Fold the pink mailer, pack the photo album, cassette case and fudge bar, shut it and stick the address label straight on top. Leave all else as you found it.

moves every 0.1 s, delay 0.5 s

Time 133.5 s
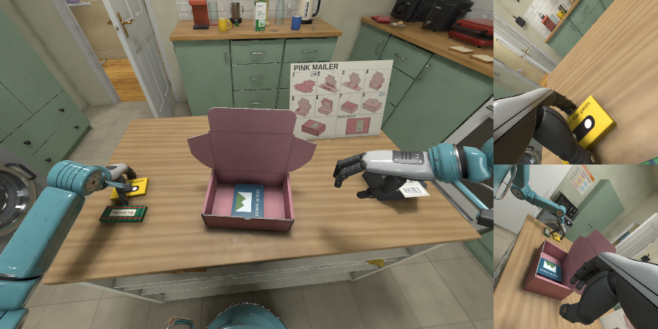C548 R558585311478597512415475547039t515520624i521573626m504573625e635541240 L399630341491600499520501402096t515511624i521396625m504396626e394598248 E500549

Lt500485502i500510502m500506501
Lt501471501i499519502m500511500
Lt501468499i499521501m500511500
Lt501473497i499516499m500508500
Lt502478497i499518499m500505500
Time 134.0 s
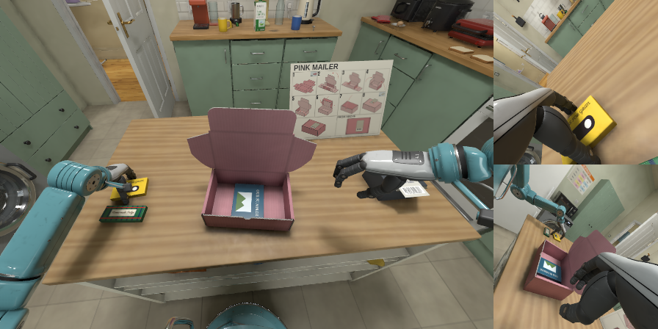C548 R558585311478597512415475547039t515520624i521573626m504573625e635541240 L399630341491600499520501402088t515502626i521402626m504397625e394598248 E500549

Lt502477497i499519499
Lt502475495i500521498m500506499
Lt502474495m500506499
Lt503473495i500521498m500506499
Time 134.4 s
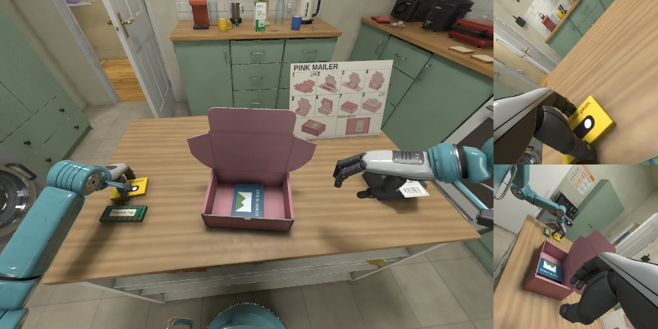C548 R558585311478597512415474547039t515520624i521573626m504573625e635541240 L399629341491600499520501402065t515489627i521410628m504408626e394598248 E500549

L500500500t503470494i499522497m500508499
hold
Lt503469493i499523497m500509499
hold
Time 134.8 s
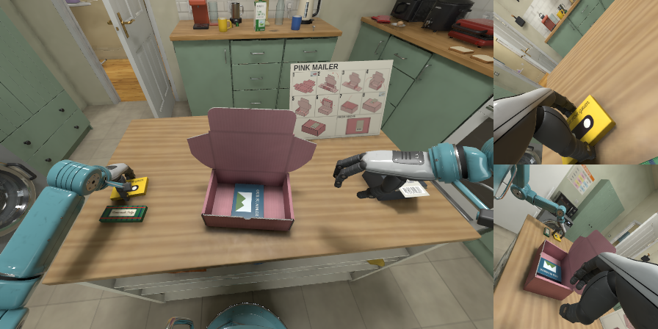C548 R558585311478597512415475547039t515520624i521573626m504573625e635541240 L399629341491600499520501402064t515489627i521411627m504410626e394598248 E500549

hold
hold
hold
L502485497500501500500
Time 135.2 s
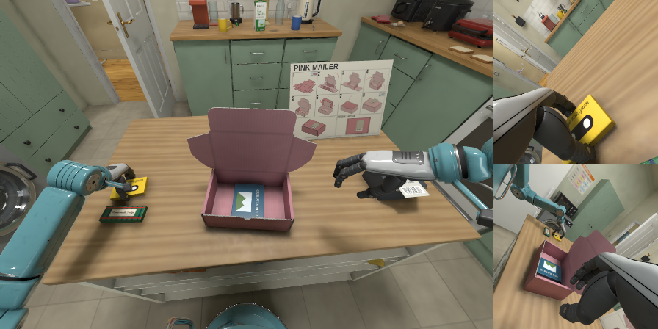C548 R558585311478597512415475547039t515520624i521573626m504573625e635541240 L399630341491600499520501402063t515490626i521412626m504411625e394598248 E500549

L505471494500503500500
L510468493500508500500
L516475492500514500500
L518481492500518500500
L519486492499519500500
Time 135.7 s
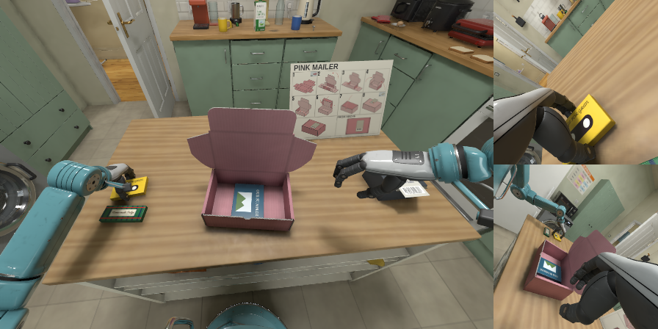C548 R558585311478597512415475547039t515520624i521573626m504573625e635541240 L399629340491600499520501402063t515490625i521412626m504411625e394598248 E500549

L519489493499520499500
L519491494500520499500
L518492495500519499500
L518492494500519500500
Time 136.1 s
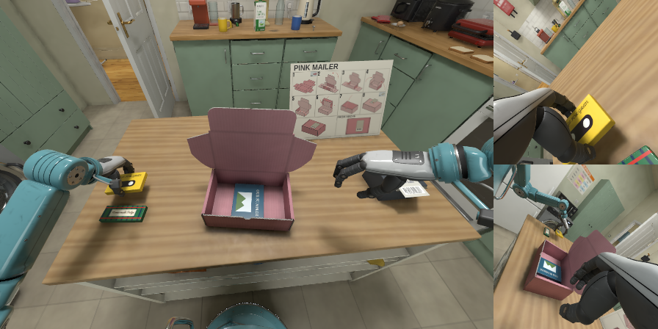C548 R558585311478597512415475547039t515520624i521573626m504573625e635541240 L404617337490600501506502400063t515490625i521412626m504411625e390595248 E500549

L518492494500519500500
L518492494500519500500
L519492495500520500500
L519492495499520499500
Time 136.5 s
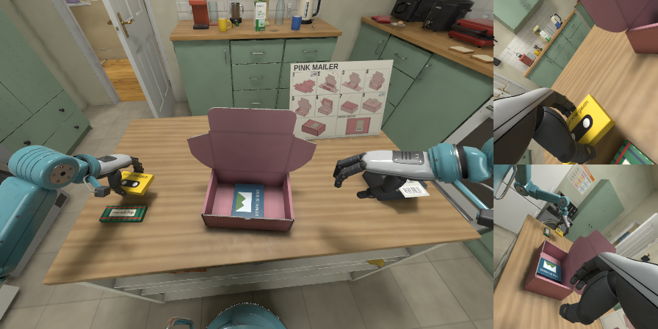C548 R558585311478597512415475547039t515520624i521573626m504573625e635541240 L412613335491600503477501403063t515490625i521412626m504411625e386592248 E500549

L518493494499519499500
L518493494500519500500
L519493494500519500500e503499511
L520493494500519499500
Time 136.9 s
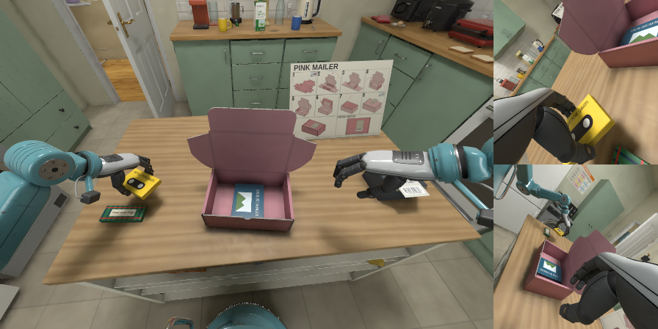C548 R558585311478597512415475547039t515520624i521573626m504573625e635541240 L420609332492600506451501413063t515490625i521412626m504411625e384589249 E500549

L521493495500519499500
L522493495500520500500
L525494495499520500500
L527495495499519500500
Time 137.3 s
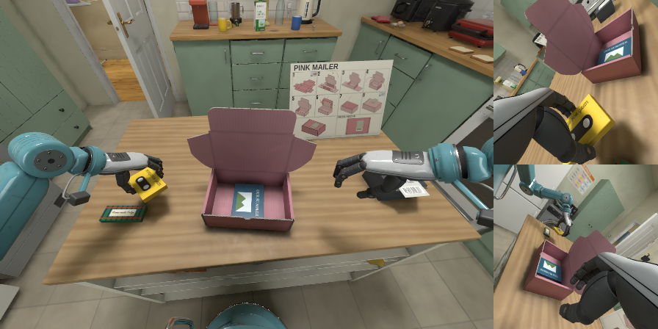C548 R558585311478597512415475547039t515520624i521573626m504573625e635541240 L428606330494600507428501430063t515490625i521412626m504411625e383587252 E500549

L530495495500519500500
L534496495500519500500
L539497496500518500500
L544499497500517499500
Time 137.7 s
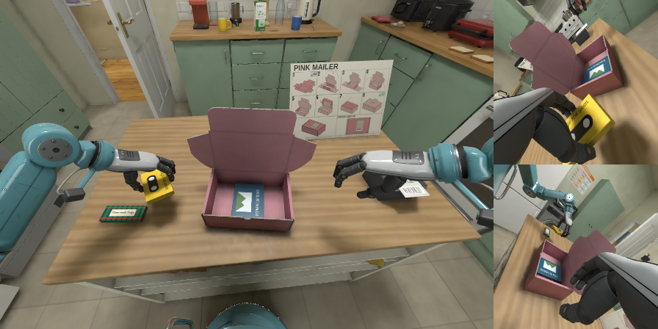C548 R558585311478597512415475547039t515520624i521573626m504573625e635541240 L437603328497600509411501454063t515490625i521412626m504411625e385586258 E500549

L546500497500515499500
L548501498500513500500
L548502500500510500500e536505523
L549502501500507499500
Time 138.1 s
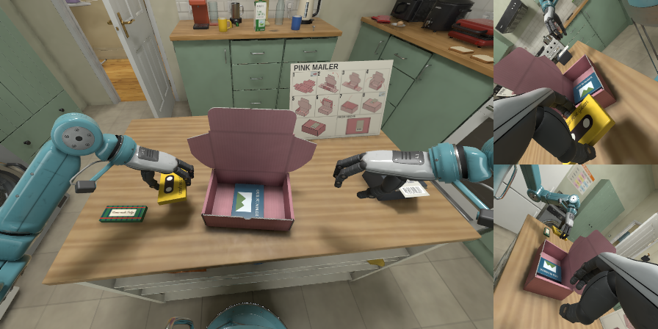C548 R558585311478597512415475547039t515520624i521573626m504573625e635541240 L451602325499600509402500480063t515490625i521412626m504411625e391586267 E500549

L548502501500504499500
L548502502
L548503502
L545503502
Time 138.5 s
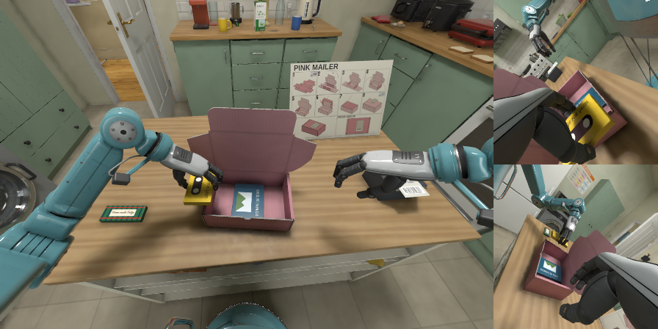C548 R558585311478597512415475547039t515520624i521573626m504573625e635541240 L470602324501600509400500501063t515490625i521412626m504411625e402588278 E500549

L529501501
hold
L500500500
hold
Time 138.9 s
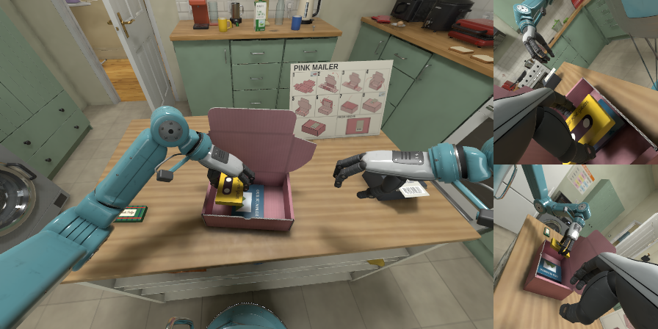C548 R558585311478597512415475547039t515520624i521573626m504573625e635541240 L491603325501600508400501506063t515490625i521412626m504411625e417590285 E500549

hold
L500513501
L500526502
L499533502
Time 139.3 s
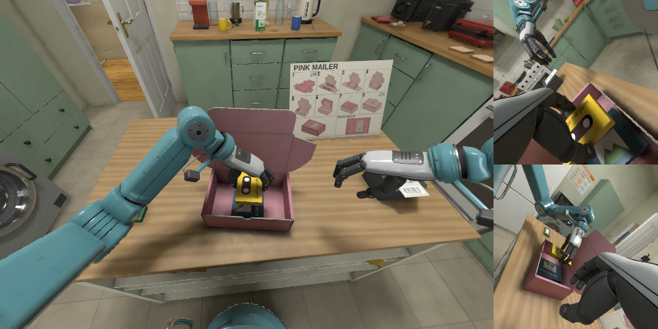C548 R558585311478597512415475547039t515520624i521573626m504573625e635541240 L501604326501600508400501506063t515490625i521412626m504411625e427589289 E500549

L500532502
L500528502
L500523502
L500519501
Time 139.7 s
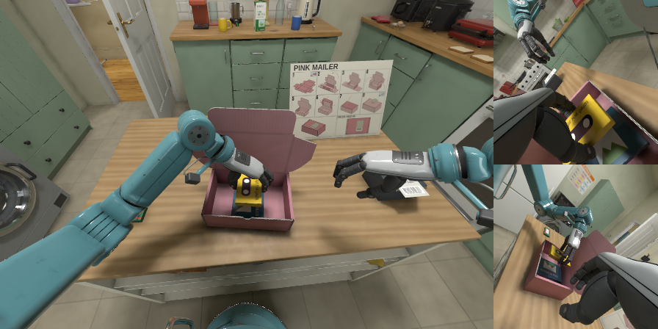C548 R558585311478597512415475547039t515520624i521573626m504573625e635541240 L501608326502600508400501506063t515490625i521412626m504411625e426590288 E500549

L500515500
L500508500
Lt501477497i499518499m500506499
L500500500t500492500i500506500m500502500
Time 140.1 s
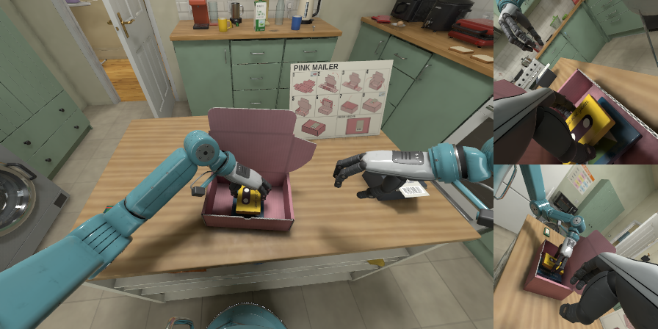C548 R558585311478597512415475547039t515520624i521573626m504573625e635541240 L501620327502600508400501506063t515490625i521412626m504411625e425594284 E500549

Lt500501500i500499500m500499500
Lt500501500i500498500m500498500
Lt500501500i500498500m500498500
Lt500501500i500498500m500498500
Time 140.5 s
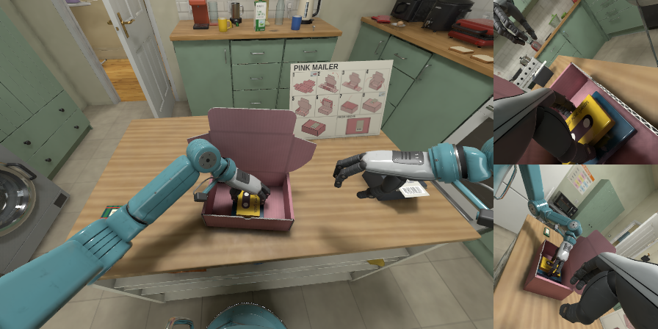C548 R558585311478597512415475547039t515520624i521573626m504573625e635541240 L501625327502600509400501506063t515490625i521412626m504411625e425596282 E500549

Lt500505500i500495500m500495500
Lt500508499i500494500
Li500497500m500498501
Lt500503500i500501500m500502501
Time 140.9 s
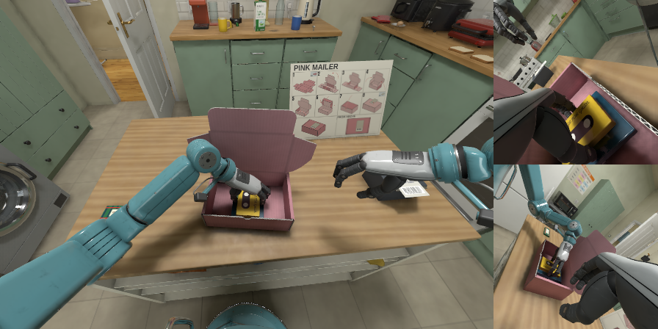C548 R558585311478597512415475547039t515520624i521573626m504573625e635541240 L501625327502600509400501506067t515492625i521410626m504410625e425596282 E500549

Lt500504500i500499500m500499500
Lm500497500
Lt500503500
hold
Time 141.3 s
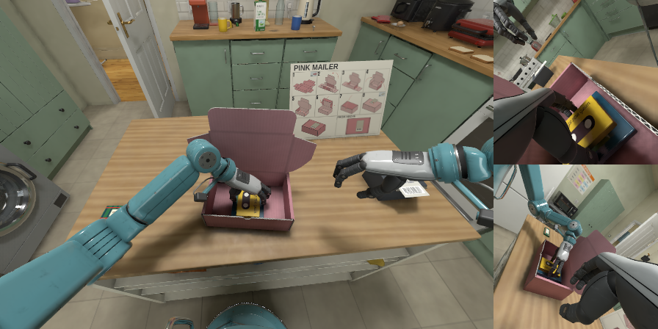C548 R558585311478597512415475547039t515520624i521573626m504573625e635541240 L501625327502600509400501506079t515498624i521404626m504405625e425596282 E500549

hold
hold
L500479497
L499458495
L494450494500497501500
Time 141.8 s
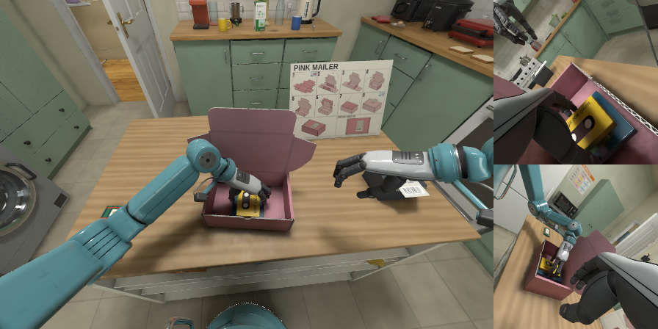C548 R558585311478597512415475547039t515520624i521573626m504573625e635541240 L501625327502600509400501506085t515503624i521403626m504403625e425596282 E500549

L487455494500494501500t500499500i500499500e494490508
L475466495499488500500i500501500m500501500
L464480496499483500500
L459491498500481500500t500496501i500502500
L459497499500481500500t501500500i500500499
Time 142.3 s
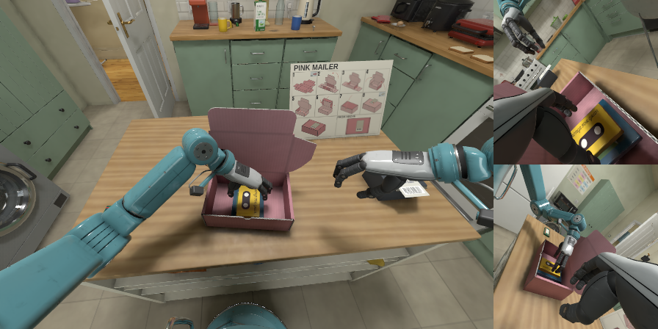C548 R558585311478597512415474547039t515520624i521573626m504573625e635541240 L500614326502600509400501506086t515504624i521403626m504403626e425594284 E500549

L460500499500481500500t500501500i500499500
L459500499500480500500i500499500
L459500499500480500500t500500499i500501500m500501500
L460501499499481501500t500499500i500501500e476501477
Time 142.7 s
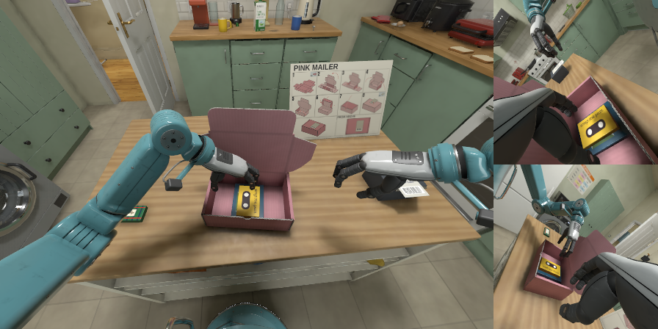C548 R558585311478597512415474547039t515520624i521573626m504573625e635541240 L489602324500600509401501486084t515503624i521404626m504403626e418591284 E500549

L460503499499481501500e479501475
L460504498500480500500i500501500m500501500e478500473
L460506497500480500500i500501500e478499471
L460508497500481501500e480498470
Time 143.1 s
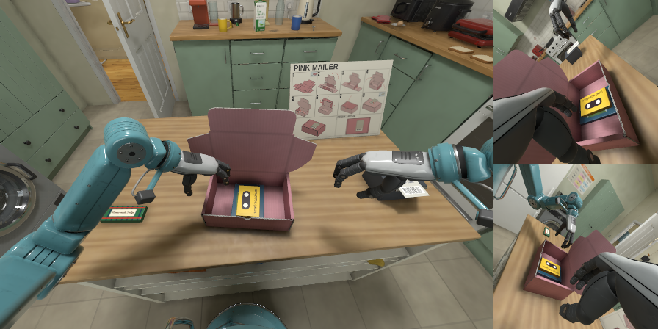C548 R558585311478597512415474547039t515520624i521573626m504573625e635541240 L471601323498600509409502459085t515503625i521403625m504403626e405593275 E500549

L461509497500481501500e483497469
L461511496500480501500e485498468
L461512496500480500500t500496501i500503501m500501500
L461512496500481500500t500499500i500501500
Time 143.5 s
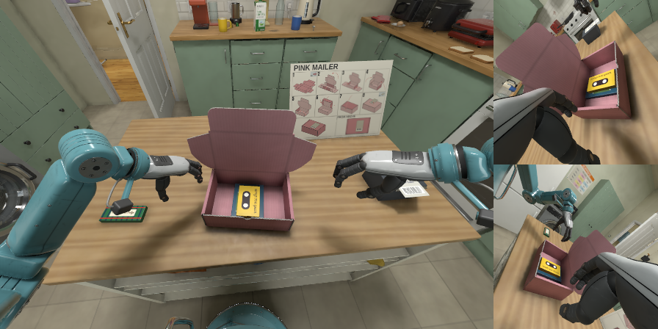C548 R558585311478597512415474547039t515520624i521573626m504573625e635541240 L454602322496600507425502434082t515502625i521405625m504404626e395593264 E500549

L461511496500481501500t500496500i500503500
L461511496500480501500t500501500i500500499m500501500
L461511496500480501500t500498500i500501500m500502500
L461512496500480500500t500501500i500498500m500501500
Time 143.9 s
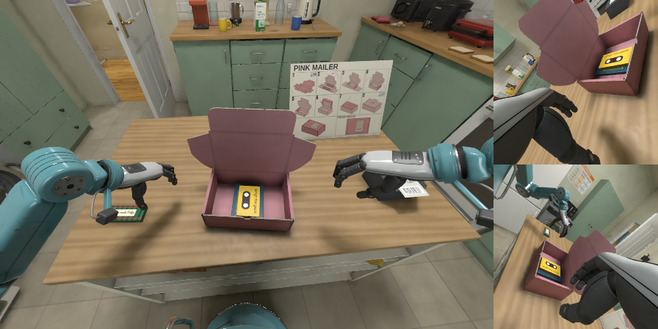C548 R558585311478597512415474547039t515520624i521573626m504573625e635541240 L437607321493600506446501416082t515502625i521405625m504405626e388592251 E500549

L461512496500481500500
L464511496500482501500i500499500
L477507497500488501500
hold
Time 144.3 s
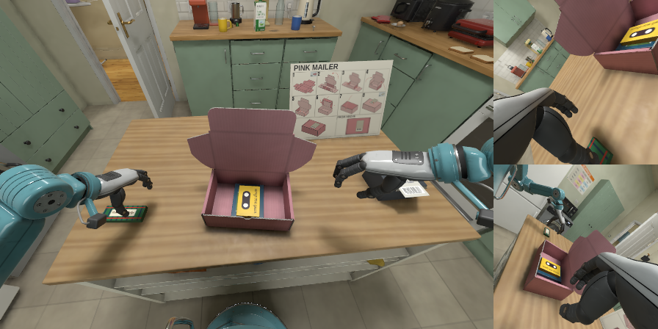C548 R558585311478597512415474547039t515520624i521573626m504573625e635541240 L421611319492600504472501404078t515499625i521408625m504406626e384591238 E500549

L499500500
hold
hold
L500517500
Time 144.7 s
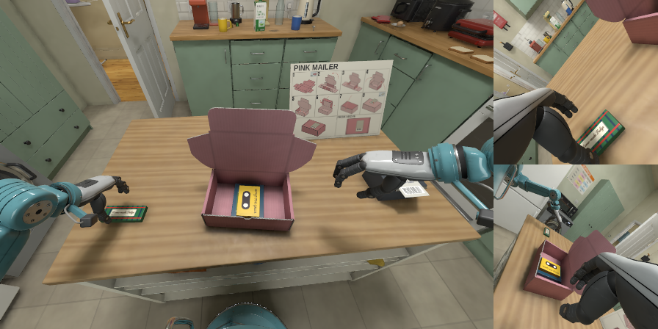C548 R558585311478597512415474547039t515520624i521573626m504573625e635541240 L405616318491600501499501400078t515499625i521406626m504407626e384591229 E500549

L500533500
L500534500
L500524500
L499513500
L500505500
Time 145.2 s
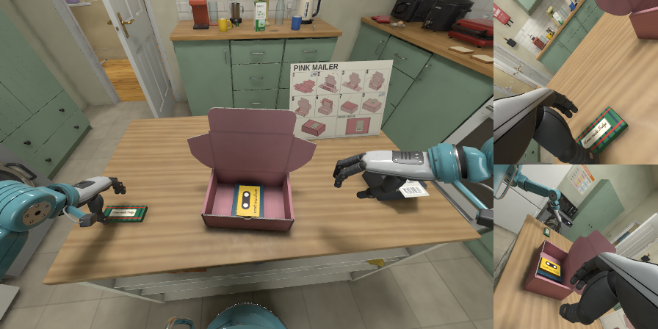C548 R558585311478597512415475547039t515520624i521573626m504573625e635541240 L404616318491600501500501400078t515499625i521406626m504407626e385592228 E500549

hold
Li500502500m500503500
Lt500497500i500504500m500504500
hold
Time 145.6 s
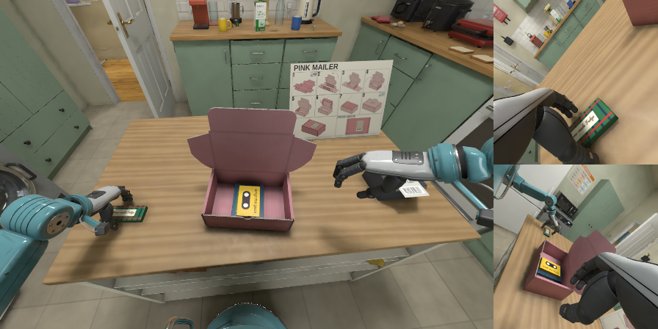C548 R558585311478597512415475547039t515520624i521573626m504573625e635541240 L404627318491600501500501400078t515499625i521406626m504407626e388595225 E500549

hold
Li500502500m500501500
Lt500492500i500506500m500504499
Lt500498500i500503500m500503500
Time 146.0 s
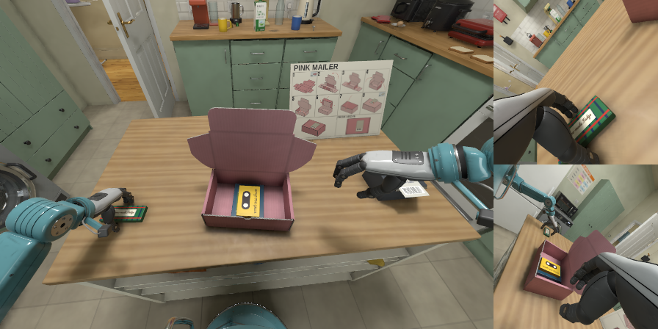C548 R558585311478597512415475547039t515520624i521573626m504573625e635541240 L404630318491600501500501400077t515499625i521408625m504408626e389595224 E500549

Lt500498499
Lt500499500i500502500m500502500
Lt500492500i500507500m500504500
Lt500497500i500503500m500503500
Lt500496500i500502500
Lt500489498i500507499m500505499
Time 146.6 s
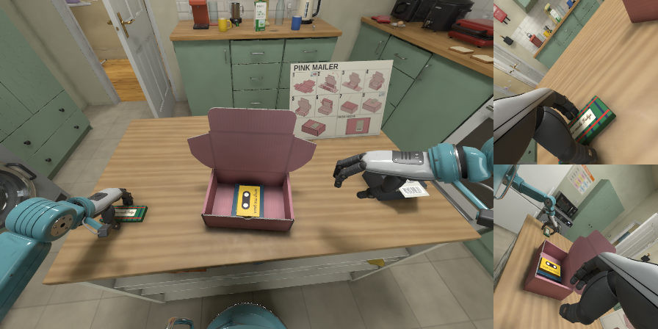C548 R558585311478597512415475547039t515520624i521573626m504573625e635541240 L404630318491600501500501400065t516493625i521414625m504413625e389595224 E500549

Lt499497500i500503500m500505500
Lt500492499i500506499
Lt500492499i500507499m500502500
Lt501489498i500508499
Lt502479496i500514498m500506499
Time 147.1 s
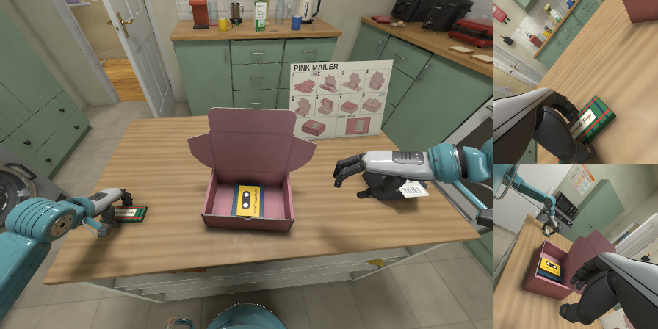C548 R558585311478597512415475547039t515520624i521573626m504573625e635541240 L404630318491600501500501400056t516488625i521418626m504417625e389595224 E500549

Lt502471493i499520497m500509498
Lt502471492i499521496
Lt503466490i499525494m500514497
Li499526494
hold
Lt503465489i500525494
hold
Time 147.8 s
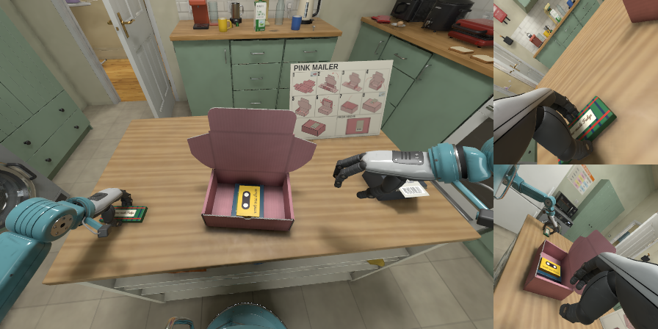C548 R558585311478597512415475547039t515520624i521573626m504573625e635541240 L404630318491600501500501400045t516482624i521422625m504421625e389595224 E500549

hold
L502486497
L506472495500502500500e495496504
L515468497500506500500
L523472499500510500500
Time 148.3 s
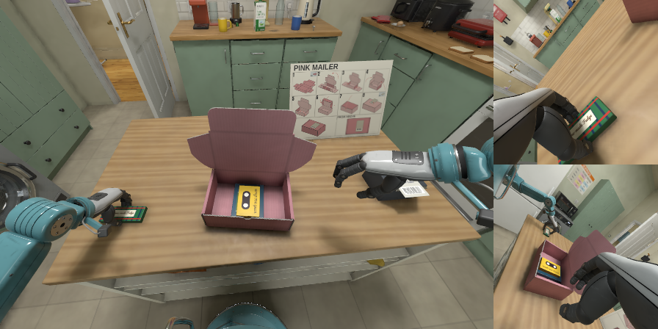C548 R558585311478597512415475547039t515520624i521573626m504573625e635541240 L404629318491600501500501400044t515482624i521424625m503423625e389595224 E500549

L531478501500515500500
L536483502500518500500
L538487504499519500500
L538489504499519500500
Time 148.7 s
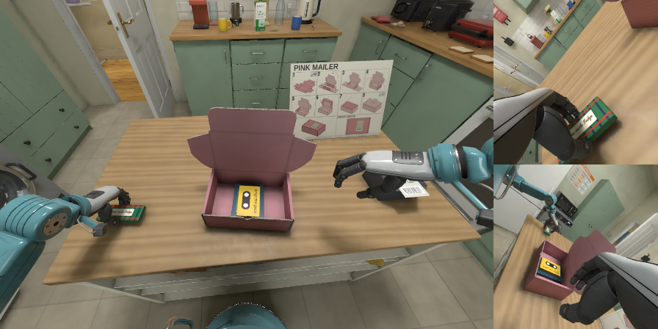C548 R558585311478597512415475547039t515520624i521573626m504573625e635541240 L405626317491600501500501400044t515482624i522424626m504423625e388594225 E500549

L538489505500519500500
L538489504500519499500
L538490504500519499500
L538490505500519499500
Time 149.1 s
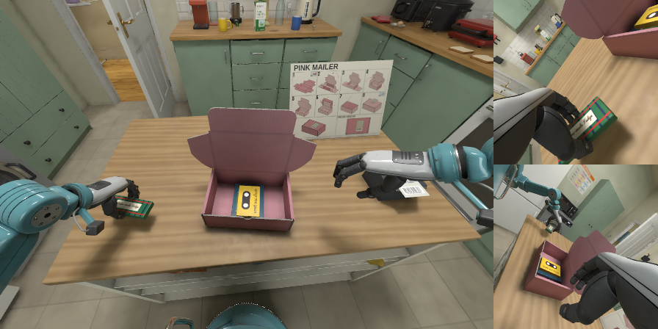C548 R558585311478597512415475547039t515520624i521573626m504573625e635541240 L417614317491600503480501402044t515482624i522424626m504423625e385592232 E500549

L538490505500519499500
L538489505500519499500
L537490504500519500500
L538491504500519500500e522503531
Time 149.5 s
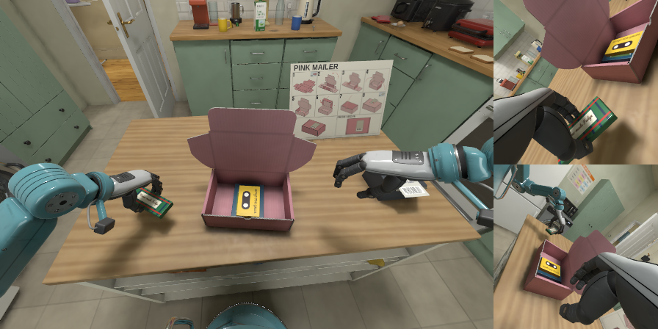C548 R558585311478597512415475547039t515520624i521573626m504573625e635541240 L434610319492600505453501412044t515482624i522424626m504423625e385591244 E500549

L538493504500519499500e524503529
L539494504500519499500t504465489e524501528
L538496504500519500500e525500527
L539498504500519500500
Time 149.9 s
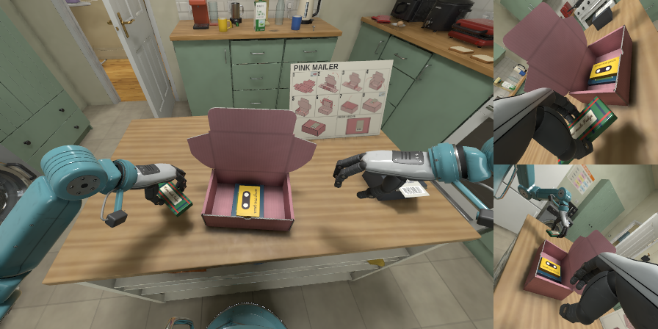C548 R558585311478597512415475547039t515520624i521573626m504573625e635541240 L448606320494600507433501425044t515482624i522424626m504423625e391592257 E500549

L539500504500519499500
L539501504500519499500
L539502504500519500500
L539502504500519500500
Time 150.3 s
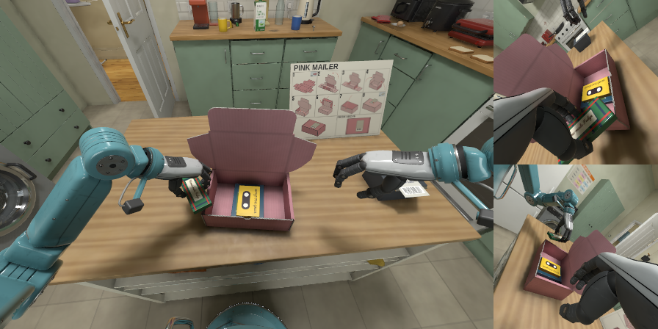C548 R558585311478597512415475547039t515520624i521573626m504573625e635541240 L466603322496600508414501450044t515482624i522424626m504423625e400593270 E500549

L539502503500519499500
L536502503500517499500
L522501502500511500500
L508500501
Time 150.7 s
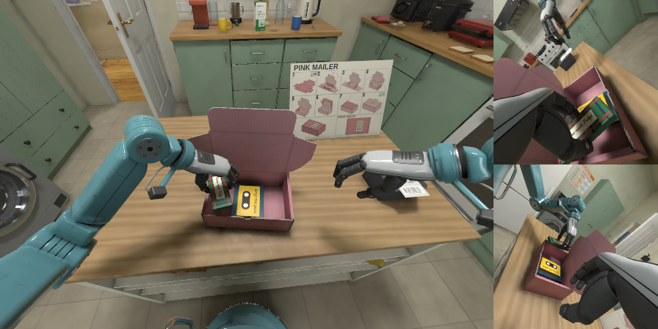C548 R558585311478597512415475547039t515520624i521573626m504573625e635541240 L482603324499600508403501476044t516482624i522424626m504423625e412592280 E500549

hold
L499499500501499499500
hold
L500500500
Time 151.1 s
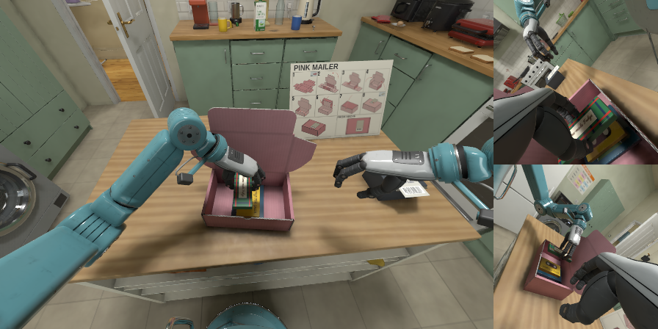C548 R558585311478597512415475547039t515520624i521573626m504573625e635541240 L497604325501600508400501500044t516482624i522424626m504423625e424589288 E500549

L500508501
L501523502
L500532503
L500531502
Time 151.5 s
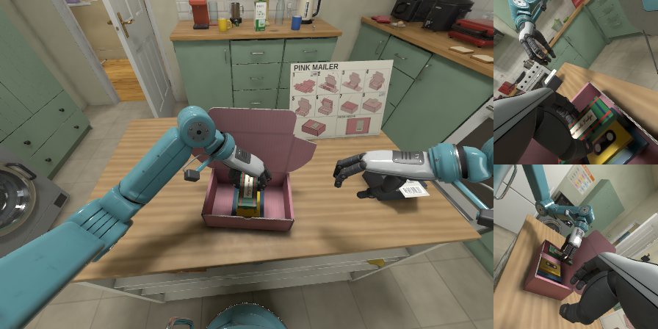C548 R558585311478597512415475547039t515520624i521573626m504573625e635541240 L501604326501600508400501507044t516482624i522424626m504423625e426589289 E500549

L500526502
L500521501
L500514501t503468491i498522495m501511497
Lt503470492i498521495m501510497
